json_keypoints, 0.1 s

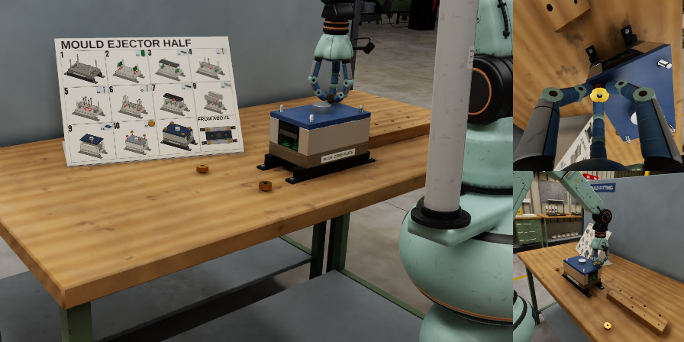R 453 -75 1049, -1 0 -100, -56 83 0, 21, tips 0 -18 145, 18 9 145, -15 8 144. Base. Camera -540 973 1380, 72 -60 -35, -63 -78 4
{"arm": {"points": [453.9, -74.6, 1168.7, 464.4, -91.6, 1048.6, 441.8, -57.9, 1048.7], "thumb": [0.0, -17.9, 144.9], "index": [17.8, 9.4, 145.1], "middle": [-14.5, 8.4, 144.5]}, "base": [0.0, 0.0, 0.000]}

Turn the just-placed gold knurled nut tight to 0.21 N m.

{"arm": {"points": [454.3, -75.9, 1169.7, 454.4, -88.4, 1049.6, 452.5, -62.9, 1049.7], "thumb": [0.0, 7.1, 129.9], "index": [-15.2, -8.6, 120.1], "middle": [15.5, -9.6, 120.5]}, "base": [0.0, 0.1, 0.000]}
